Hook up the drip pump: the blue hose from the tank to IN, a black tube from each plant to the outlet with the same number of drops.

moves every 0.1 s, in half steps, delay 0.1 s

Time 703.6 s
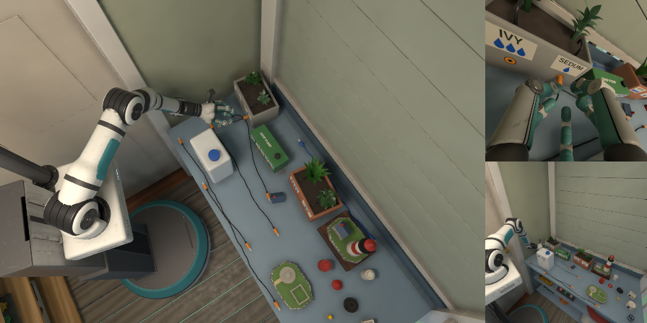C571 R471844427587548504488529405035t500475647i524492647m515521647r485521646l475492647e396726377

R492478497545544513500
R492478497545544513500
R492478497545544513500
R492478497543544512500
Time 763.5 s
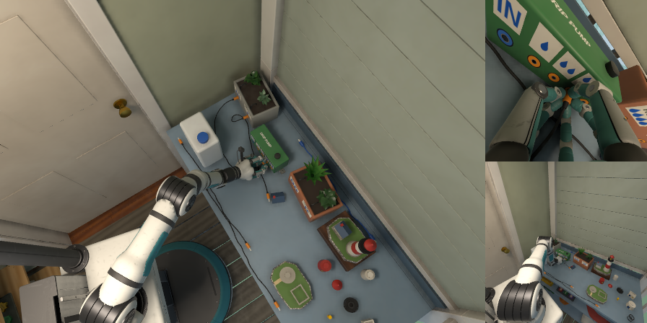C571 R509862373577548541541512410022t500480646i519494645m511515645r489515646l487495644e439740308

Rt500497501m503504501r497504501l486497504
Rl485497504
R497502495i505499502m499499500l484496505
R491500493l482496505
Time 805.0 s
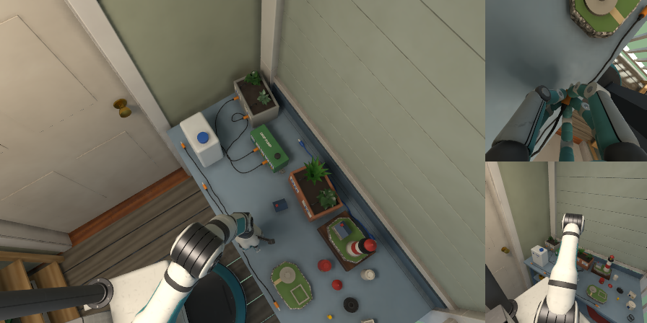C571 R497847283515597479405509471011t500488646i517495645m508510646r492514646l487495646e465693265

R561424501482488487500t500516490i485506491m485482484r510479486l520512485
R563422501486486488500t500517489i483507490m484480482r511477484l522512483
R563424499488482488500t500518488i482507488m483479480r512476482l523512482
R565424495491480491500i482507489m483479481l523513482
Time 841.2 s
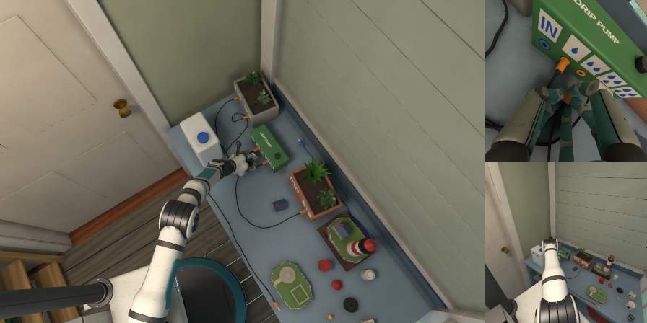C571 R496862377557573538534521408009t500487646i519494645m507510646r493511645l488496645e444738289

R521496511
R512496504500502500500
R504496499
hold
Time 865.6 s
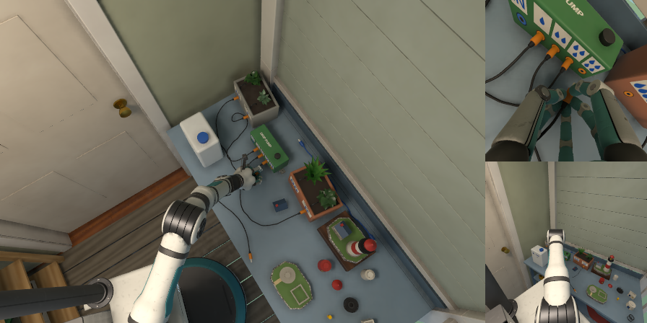C571 R501858358553576537535520409008t500488646i521494645m507510646r493509644l489497645e450722285

R514526504501510494500t499515491i491503496m487481484r506489493l514506491
R513520506503504496500t499514491i492503496l513506491
R507510505t499514491
R502500500t499515490
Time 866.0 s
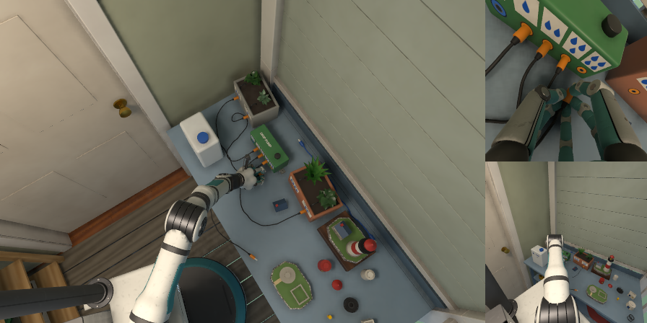C571 R504863360557574535531520407008t500487646i521494645m507510646r493509645l489497645e451729287

hold
hold
hold
hold
R515496506500500502500
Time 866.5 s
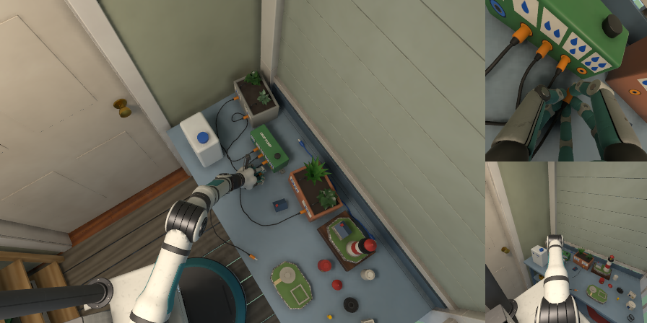C571 R504862360557574535531520407008t500488646i521494645m507510646r493509645l489497645e451729287

R530494515499502504500
R529496512
R517496507
hold
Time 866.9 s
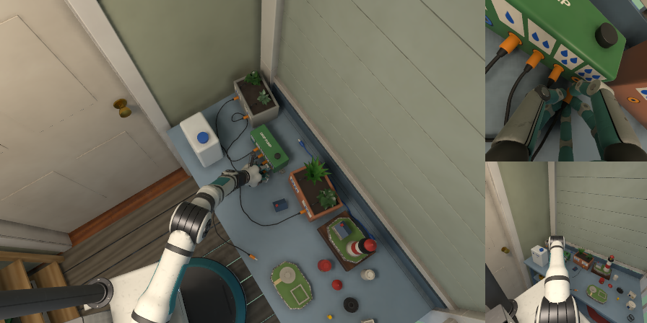C571 R510862363556575535530521407008t500488646i521494645m507510646r493509645l489497645e453731286

hold
R498498498
Rt499515491r506490494
Rt499515491
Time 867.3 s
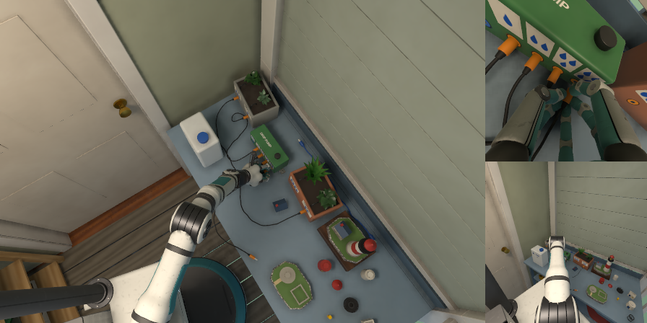C571 R510862363556575535530521407008t500488646i521494645m507510646r493509645l489497645e453732286

Rt499515490
R500494498500498498500t499515490
R500492498t499515490
R500494500t499515490
R502496500t499515490m486480483
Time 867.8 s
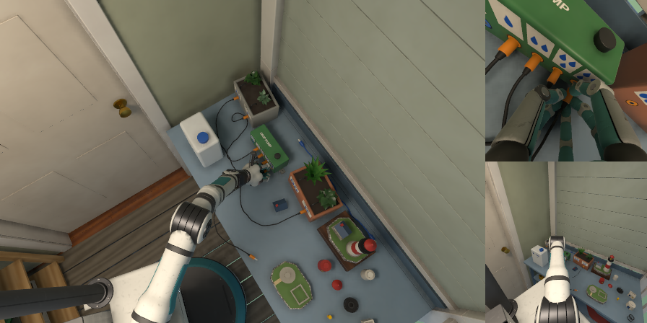C571 R510861363556575535531520407009t500488646i521494645m507510646r493509645l489497645e453731286

R502498498t499515490
R503500496t499515490
Rt499515490i493503497
R500500498t499515490
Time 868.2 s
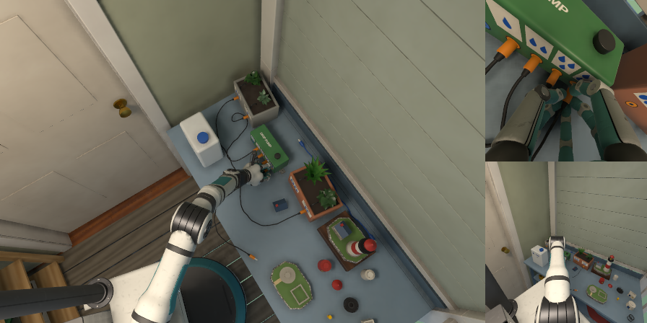C571 R511862363556575535531520407009t500488646i521494645m507510646r493510645l489497645e454732286

Rt498515490
R500496498t498515490r507490493
Rt498517489i490503496m485478481r508488492l516507490
R500496498t498515490i493502497m486480483r507490493l514506491
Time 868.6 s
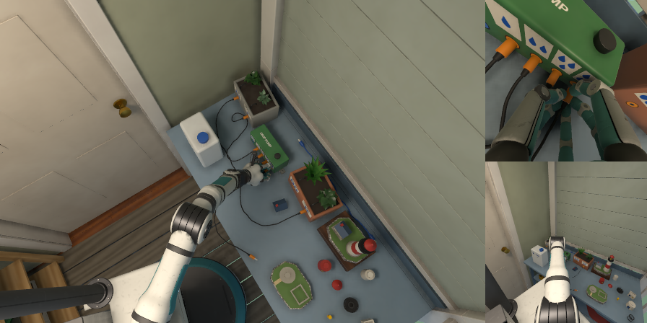C571 R511862364556575535531520407009t500488646i521494645m507511646r493510645l489497645e454732286

Rt498517489i490503496m485478481r508488492l516507490
Rt498519487i488504494m484476478r510486489l518507487
Rt498520486i485505492m482474476r511484487l520508485
R500496498t498520486
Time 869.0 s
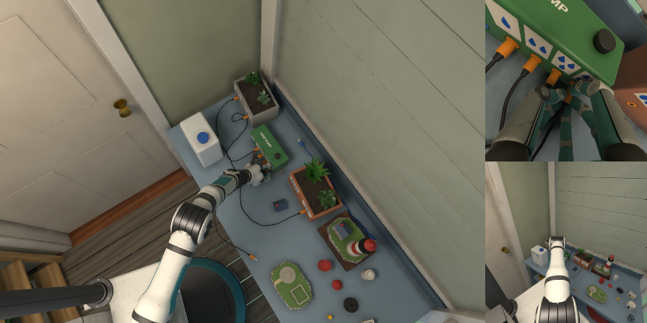C571 R511862364556575535531520407008t500488646i520494645m507510646r493509645l489497645e454732286

R502496498502500500500t498520486r511484488l520508486
R504496499512500504500t498520486
R504496499521500507500t498520486
R507498497525500508500t498520486
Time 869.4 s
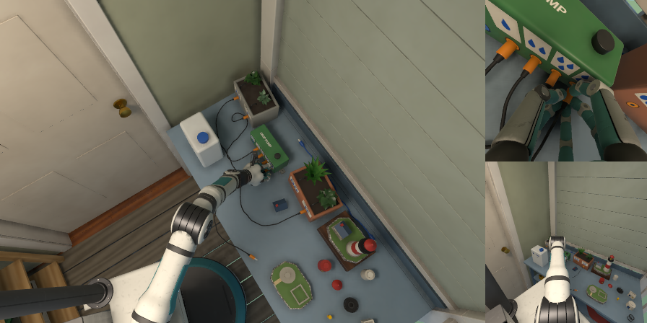C571 R511862364555574539530526408008t500488645i520494645m507510646r493509644l489497644e455731285

R505498497528502504500t498520486
R504498499526502500500t498520486
R502498502510502487500t498520486
R502496502492502471500t498520486
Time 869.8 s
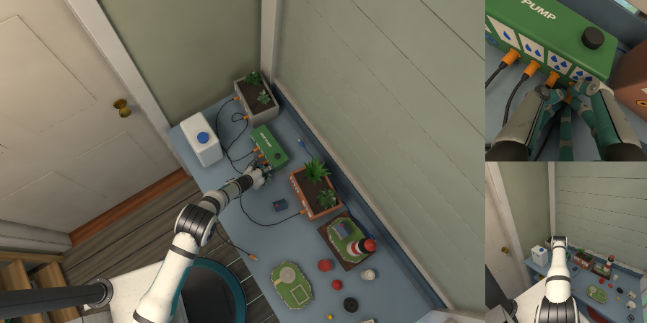C571 R511862364553568550529541414008t500488645i520494645m507510646r493509644l489497644e457732284

R501496504478502458500t498520486
R501494504470502455500t498520486
R502492500490502468500t500517489i480506486m485478481r514482484l522507484
R504492499518500484500
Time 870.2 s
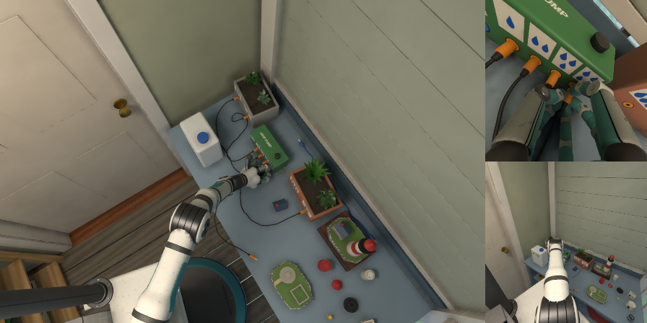C571 R511863364571558540536518409008t500488645i520494645m506511646r493509644l489497644e449740288

R504490499523500493500
R504488501
hold
hold
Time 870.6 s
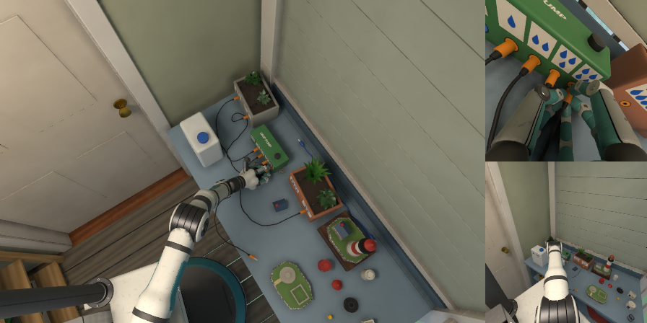C571 R512863364573551545537526411008t500488645i520493645m507510646r493509644l490497644e450742288

R508486503492502511500t500518488i478507485m484477480r514481484l523507484
R509486505484504524500t500519488i477507484m483476479r514481483l524508483
R511486506489504521500l524508482
R513490508499502510500r514480483
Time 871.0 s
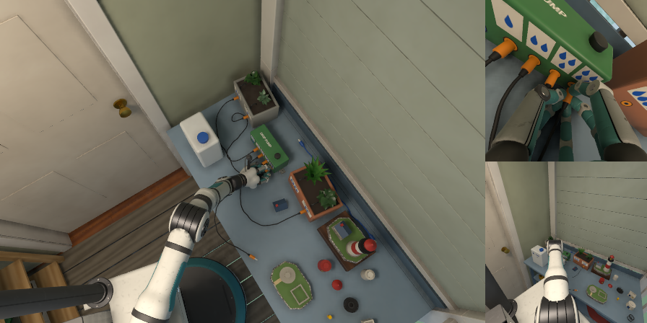C571 R512863364567563540533523408008t500488645i520493645m507510646r493509644l489497644e451737287

R513492506517500511500
R512494502532500517500
hold
R511496506495500495500
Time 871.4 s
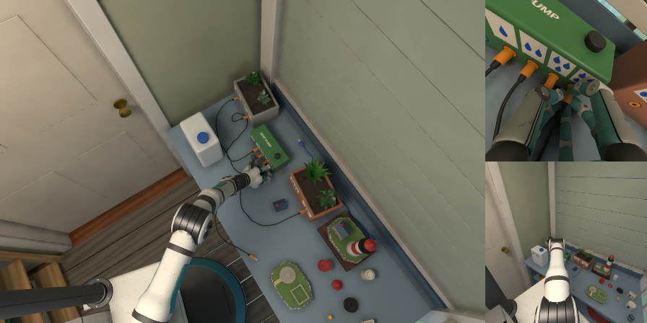C571 R512863364560564548530538412008t500488646i520493645m507510646r493509644l489497644e455735286

R511498508480502485500
R511498508486502488500
R513498506502500500500
R516498504520500513500
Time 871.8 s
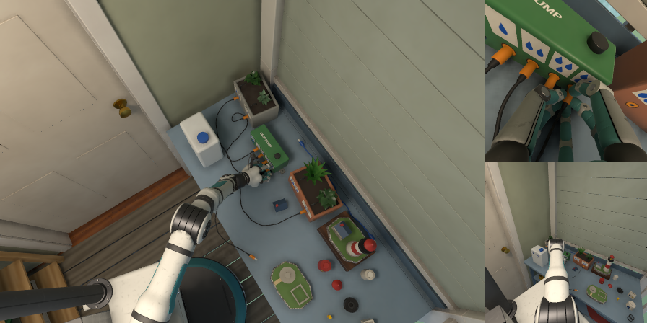C571 R512863365565564542531528409008t500488645i520494645m506511646r493509644l489497644e453737286

R518498505530500518500
R515498506522500513500
R515498506
R513498506
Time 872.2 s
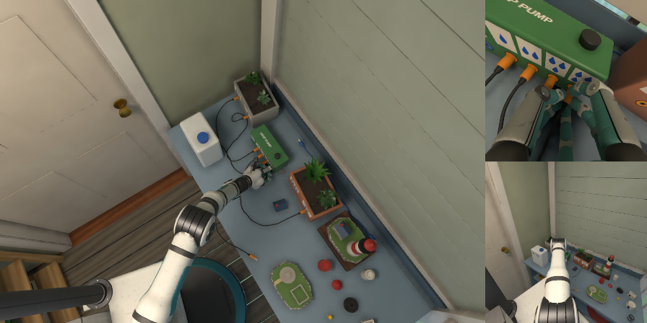C571 R512863365558563552528544415008t500488646i520494645m507510646r493509644l489497644e456735285

R510496503502502498500
hold
R512496504502500498500
hold
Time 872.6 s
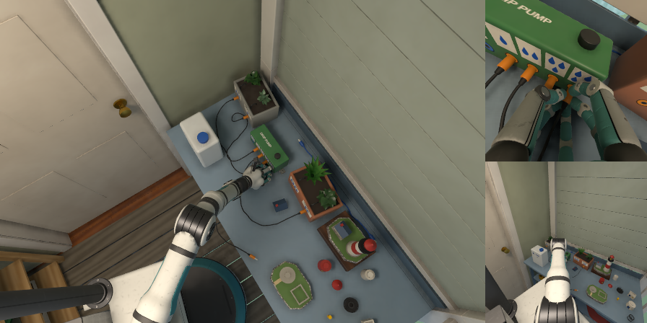C571 R512863365558563552528544415008t500488646i520494645m507510646r493509644l489497644e456735285

hold
R506496501i478507485r515481483
R502498500t500512492i483506490m489483486r510487489l516505489
R502498498500500500500t500499498i494502497m499497495r501500498l501500498
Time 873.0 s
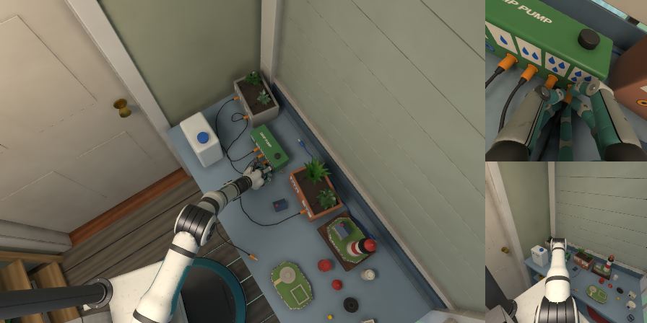C571 R512863365558562552528545415008t500488646i520493645m507510646r493509644l489497644e456735285

R502498498t500490501i502500501m506508500r494509502l489496502
R500498498t500489501i503499502m507509501r492511503l488496503
R498498498501500496500t500489502m508510502r492511504l487496503
R493494495498500484500t500495501i504499503m504505501r495507502l490497502
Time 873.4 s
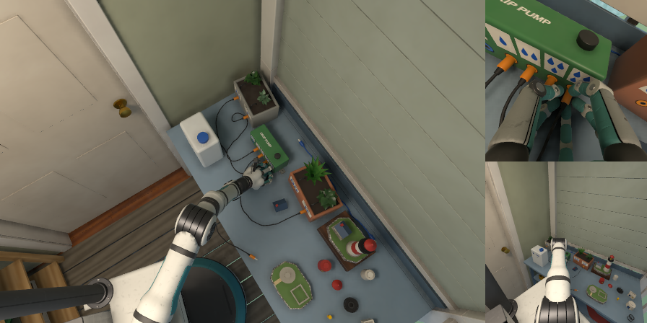C571 R513862365559562552528544415027t500477646i520493645m513518646r489515645l479493646e456735285

R489492490494500471500t500499500i504499502r495507502
R491494491495502477500i502500501m500499500r496506502
Ri500500499
hold
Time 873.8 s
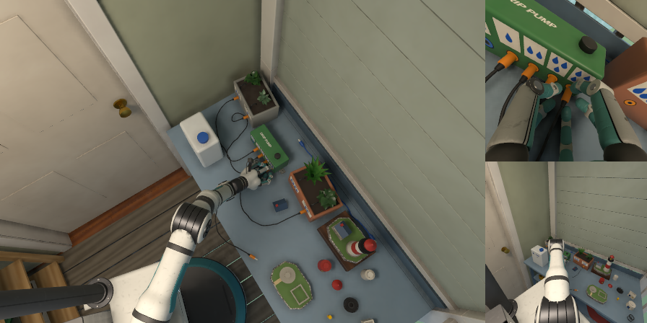C571 R512861364568554550534538414033t500476647i523493647m514519647r486521647l474492647e452737287

Rl501500500
Rt500502500i498501500m499499500r499500501
Rt500505500i496501500m497496500r502496500l506502499
Rr502496500
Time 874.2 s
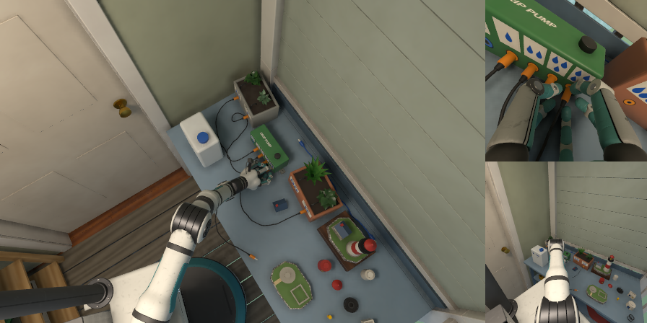C571 R512861364568554550534538414030t500478647i522493647m514518647r486520647l475492647e452737287

R498498498t500505500i495501500m497496500r503495500l506502500
Rt500505500i495502500m497496500r503496500l505501500
Rt500505500m497496500r503496500l505501500
Rt500505500i495502500m497496500r503495500l505502500
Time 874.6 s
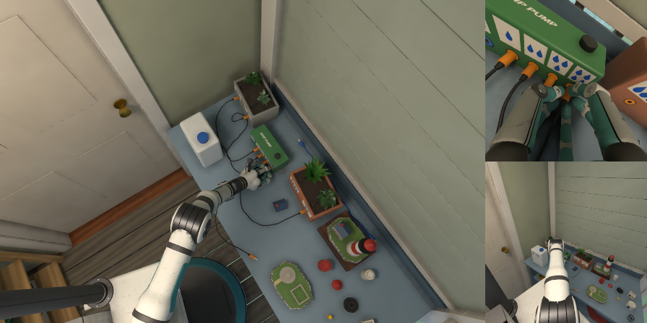C571 R511861364568554550534538414020t500483647i517494647m511514647r489515647l481494647e452737287

Rt500505500i495502500m496496500r503495500l505502500
Rt500505500i495501500m496496500r504495500l505502500
Rt500501500i495502500m496495500l506502500
Rt500502499i498501499m499498499r502498498l502500499
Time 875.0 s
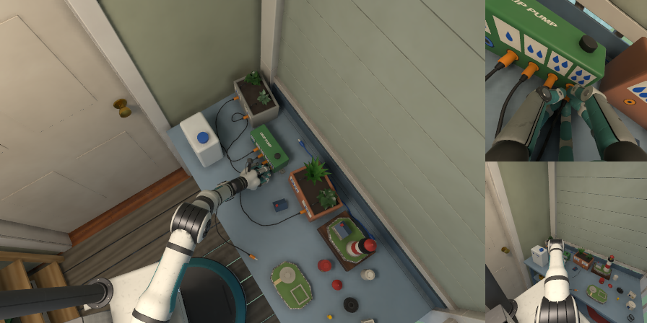C571 R511861364568554550534538414011t500487648i513496648m507510648r491512648l486496648e452737287

Rt500509494i487504492m492489491r509489491l512504492
R500498498t500517489i477507483m486481483r515480483l522507484
Rt500522485i471509477m482476477r519475477l528509478
Rt500521486
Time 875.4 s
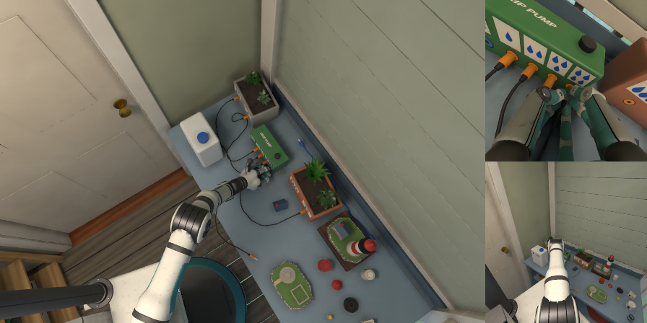C571 R512861364568554550534538414007t500489646i512496646m506509646r493510647l488496646e452737287

Rr517476478l526509480
Rt500520487i473509479
Rl525509481
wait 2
R502498500497500504500
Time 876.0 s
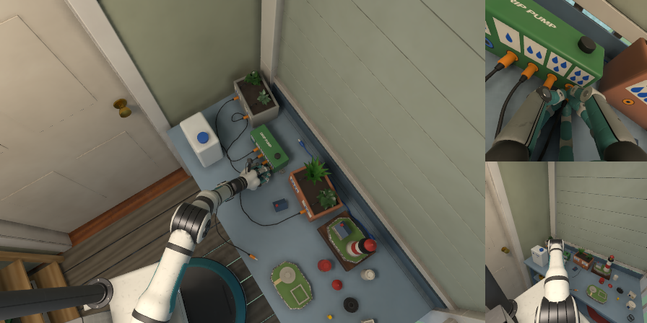C571 R512861364568554550534538414007t500489646i511497646m506509646r493510646l488496646e452737287

R506494501495500507500
R510498503
R513502508498500502500
R515502510487500492500
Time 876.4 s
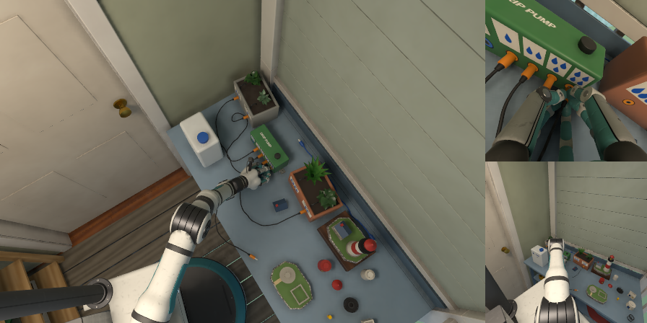C571 R512860364567557549533536413007t500489646i511497646m506509646r492510646l488496646e452736286

R515502510478500487500r518476478l527509480
R515502508500500500500
R517502507526500518500
R521502507516500512500
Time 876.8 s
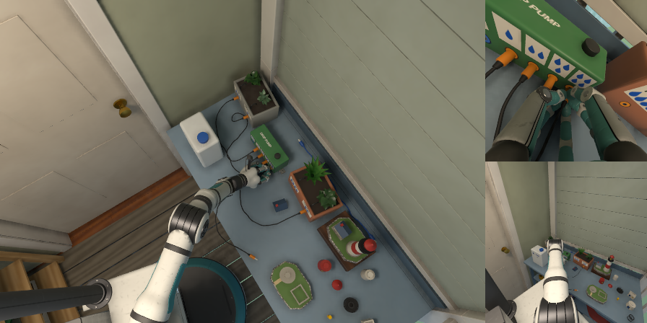C571 R512860364568557547533533412007t500490646i511497646m506509646r492511647l488496646e451737287

R521502509493500495500
R518502513485500490500
R520502513489500492500
hold
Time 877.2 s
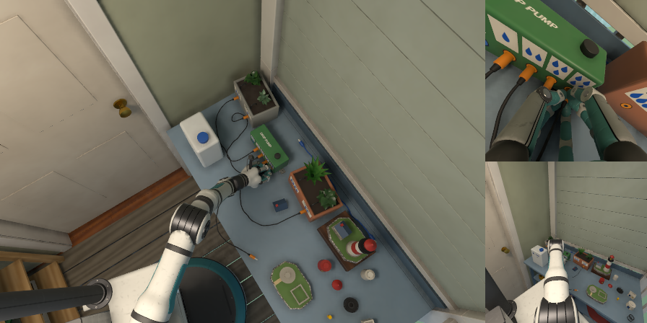C571 R513860365569557545534529411007t500490646i511497645m505510646r491511647l487496646e452738287

hold
R515502506
R512500504
hold
hold
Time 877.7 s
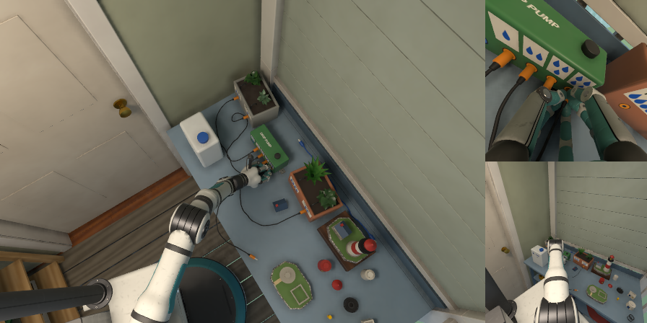C571 R513860365569557545534529411007t500490646i511497645m505510646r491511647l487496646e452738287

R502498498t500518488i475507481m485477480r518477479l525508481
R495498495500500500500t500515490i478506484m487480483r516479483l522507484
R497498495500498500500t500514491i480506486m488482485r514481485l520507486
R499498496t500510494i485504491m491487490r510486490l514505491
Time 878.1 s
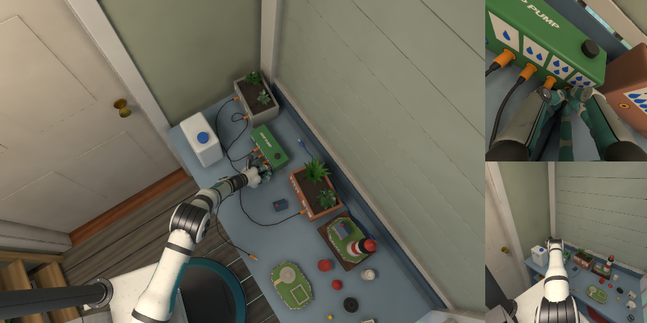C571 R513860365569557545535529411007t500490646i511497646m506510646r492511647l488496646e452737287

Rt500504498i495502497m497495497r504495497l505502497
Rt500500499i500500499m499500500r500501500l500501500
Rt500500499i501500500m500501500l499500500
R500498498t500500499r500501500
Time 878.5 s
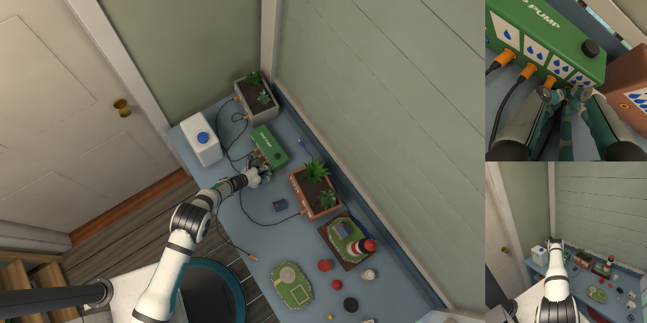C571 R513860364569557546535529411010t500488646i512497646m507511647r491512647l486495646e452737287

Rt500500499i501500500m500500499r499500499l499500499
Rt500498500i503499500m501502499r498502499l498499499
Rt500492500i507497500m505506499r496505499l493498500
Rt500489500i510496500m507509499r494508499l491497500
Rt500492501i507497501m505507501r496505501l493498501
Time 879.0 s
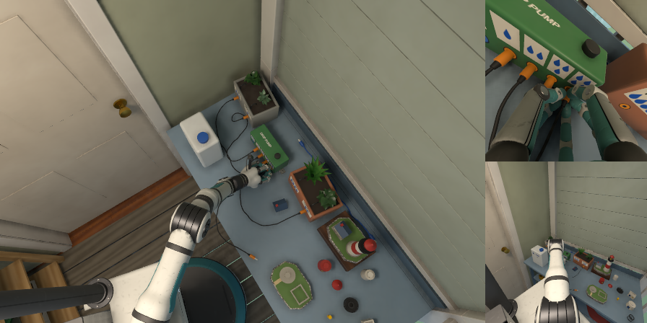C571 R513861365568557545535529411019t500483646i516495646m509514646r489515646l482494646e452737287

Rm503503501r498503501l497499501
Rr500500501
R496496497
R493492495
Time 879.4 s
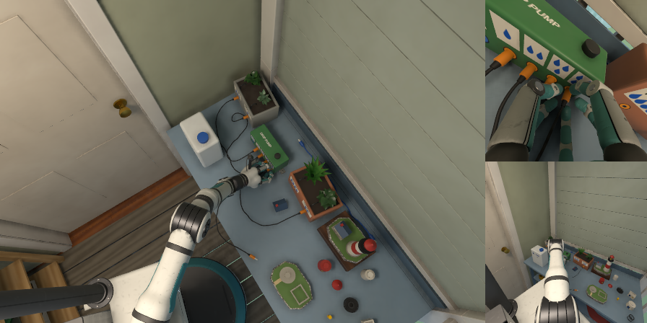C571 R512860364568557545535529411030t500477647i522493647m514519647r486519647l478493647e452737287

R487488490t500499500i502499500m501501500r500501500l499500500
R480482485
R473476480
R469472477t500498500i502499500m501502500r499501500l498499500
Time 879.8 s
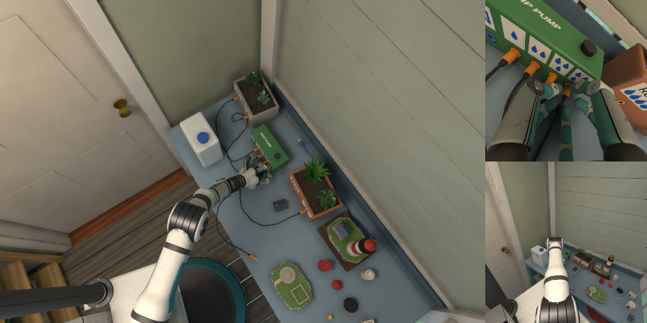C571 R508857362568557546535529411032t500476647i523492647m514519647r486520647l477493647e450732287

R469472477
R480482485
R493492493
hold
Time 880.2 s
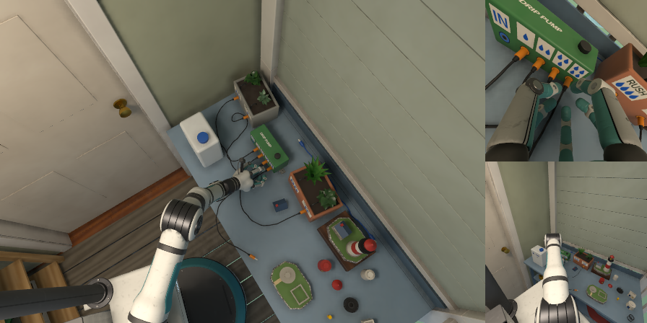C571 R504854359568557546535529411035t500475647i524492647m515521647r485520647l476492647e448726287

hold
R498484498
R498468498
R498454498
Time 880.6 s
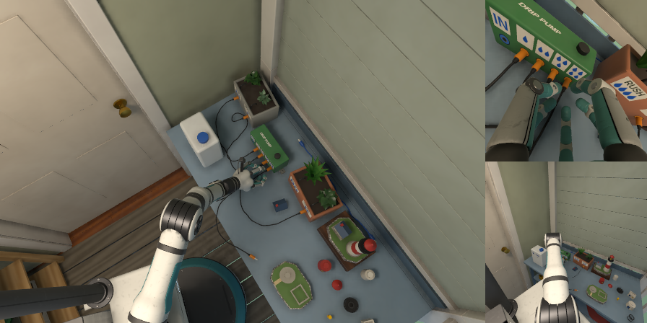C571 R504851359568557546535529411035t500475647i525492647m515521647r485520647l476492647e448724287

R499450496
R499456496
R500468498
R500482498
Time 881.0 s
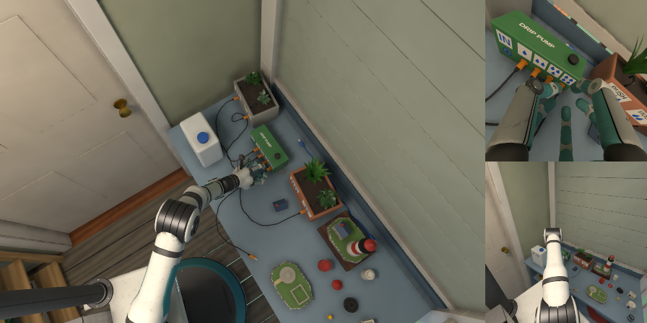C571 R504842359568557546535529411035t500475647i525492647m515521647r485520647l476492647e447716285

hold
hold
hold
B496499500
B483497500
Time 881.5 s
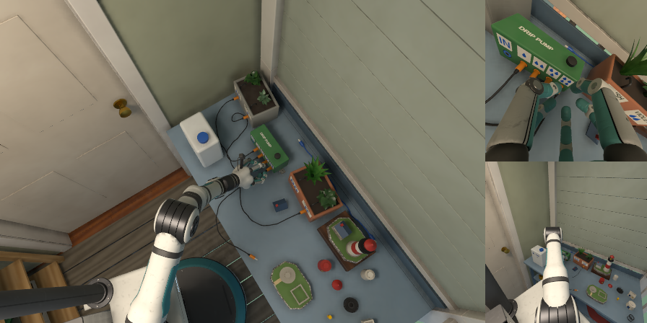C571 R504841359568557545535529411035t500475647i525492647m515521647r485520647l476492647e447715285

B468494500
B458492500
B459491500
B468493500
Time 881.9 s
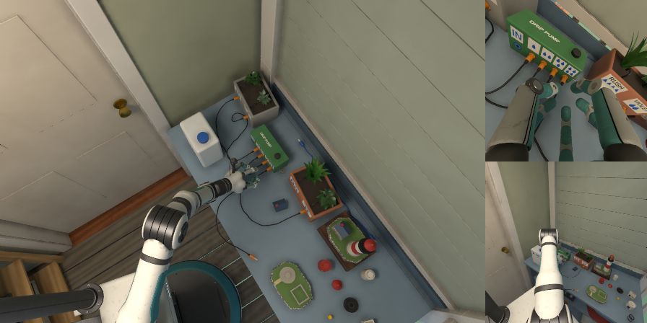C571 R491841351569557546535529411035t500475647i525492647m515521647r485520647l476492647e432715276

B484497500
hold
hold
hold
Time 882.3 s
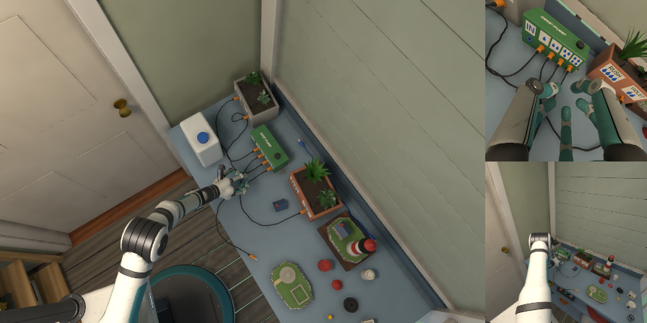C571 R486841349569557545535529411035t500475647i525492647m515521647r485520647l476492647e429716275

hold
hold
hold
hold
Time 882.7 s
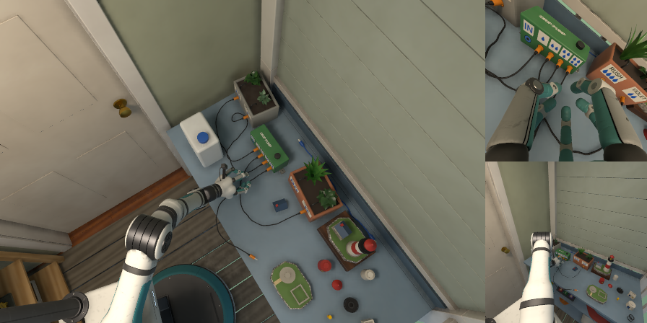C571 R486841349569557546535529411035t500475647i525492647m515521647r485520647l476492647e429715275

hold
R500498474495508505500
R502498448490516511500
R504498428486522516500
